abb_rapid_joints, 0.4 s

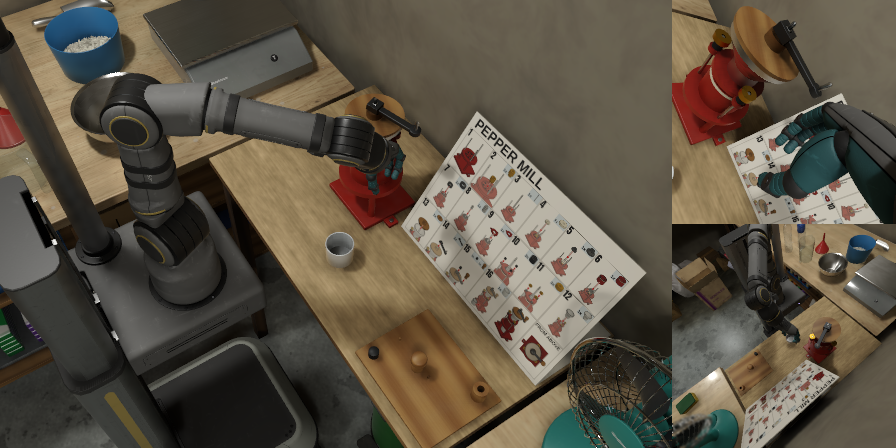R joints 68 -10 32 111 38 59 -75, 413 -131 249, 1 -9 -100, 92 38 -3, 34, tips 13 17 104, 18 63 105, 4 64 105. Torso joints 571. Base. Camera -64 -731 1183, 31 49 -81, 85 -53 0
MoveAbsJ [67.6,-9.7,31.6,111.1,38.3,58.6,-74.8], vmax, fine, tool0;
g_MoveTo 34.1;
Set_thumb [12.8,17.0,104.5];
Set_index [17.8,63.3,105.2];
Set_middle [3.6,64.0,104.8];
Set_torso [571.3];
Set_base [0.0,0.0,0.0];

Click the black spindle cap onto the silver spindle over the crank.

MoveAbsJ [72.0,-0.4,23.1,115.8,39.8,56.0,-93.7], vmax, fine, tool0;
g_MoveTo 34.4;
Set_thumb [12.8,15.7,104.4];
Set_index [17.8,62.8,105.8];
Set_middle [3.8,62.6,104.8];
